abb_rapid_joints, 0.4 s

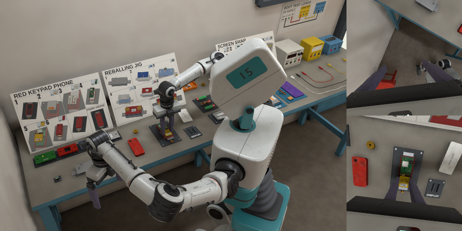R joints 111 26 -107 97 -72 81 -79, 457 -97 44, 0 0 -100, -57 -82 0, 33. L joints -24 123 33 92 120 -94 19, 425 412 173, 0 0 -100, 0 -100 0, 128. Torso joints 241. Base. Camera -124 954 1166, 35 -68 -65, -88 -47 1
T_ROB_R: MoveAbsJ [111.3,26.2,-107.1,96.6,-71.7,80.9,-79.0], vmax, fine, tool0;
T_ROB_R: g_MoveTo 33.1;
T_ROB_L: MoveAbsJ [-23.8,123.3,33.1,92.0,120.4,-93.6,19.3], vmax, fine, tool0;
T_ROB_L: g_MoveTo 128.0;
Set_torso [240.9];
Set_base [0.0,0.0,0.0];

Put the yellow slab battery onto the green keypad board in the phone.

T_ROB_R: MoveAbsJ [111.3,26.3,-107.1,96.6,-71.7,80.9,-78.9], vmax, fine, tool0;
T_ROB_R: g_MoveTo 46.1;
Set_base [-0.1,0.0,0.0];
